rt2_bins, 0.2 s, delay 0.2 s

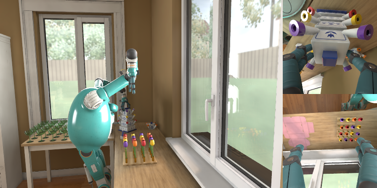R 288 -417 557, 0 0 -100, 0 100 0, 126, tips 0 -75 146, 12 74 147, -12 74 147. L 300 558 252, 16 -20 -97, 74 67 -1, 79, tips 0 48 145, 12 -47 147, -12 -47 147. Base. Camera 180 -1610 656, 14 99 -10, 99 -14 -2

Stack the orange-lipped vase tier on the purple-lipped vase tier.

0 128 128 128 128 128 128 0 128 128 128 128 128 128 128 128 128 137 137 148 130 130 153 81 128 128 128 128 128 128 128 128 128 128 128 128
